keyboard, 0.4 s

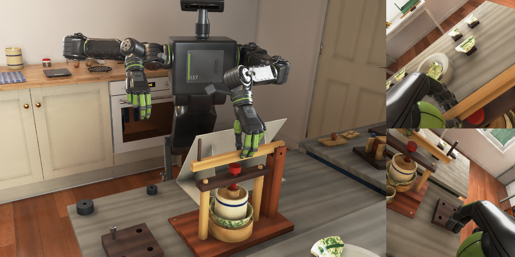R -160 382 1089, -1 100 1, 31 1 -95, 50, tips 15 14 124, 24 79 125, 6 79 126, -10 40 66, -21 39 59. L 157 433 900, -7 100 1, -43 -4 90, 11, tips 15 -34 125, 23 -60 125, 6 -59 125, -10 -43 56, -22 -42 51. Base. Camera 1483, 1 37 93, 100 -3 0

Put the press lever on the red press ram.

L> f16 s1 x11
